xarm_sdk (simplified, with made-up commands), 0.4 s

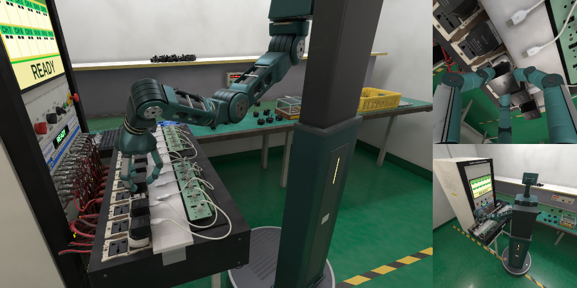R 59 590 204, 3 7 -100, -98 -19 -4, 35, tips 0 -26 151, 20 11 151, -24 14 151. Base. Camera -482 729 540, 74 -54 -41, -60 -80 -2
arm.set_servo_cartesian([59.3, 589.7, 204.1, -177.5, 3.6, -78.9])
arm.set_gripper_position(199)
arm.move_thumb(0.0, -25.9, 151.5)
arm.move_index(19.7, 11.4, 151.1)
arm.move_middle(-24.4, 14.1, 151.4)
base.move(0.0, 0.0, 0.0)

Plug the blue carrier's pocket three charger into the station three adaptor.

arm.set_servo_cartesian([59.3, 590.0, 200.9, -177.3, 3.8, -78.9])
arm.set_gripper_position(113)
arm.move_thumb(0.0, 3.8, 135.6)
arm.move_index(-8.2, -3.6, 134.1)
arm.move_middle(9.7, -8.9, 127.5)
base.move(-0.1, 0.0, 0.0)
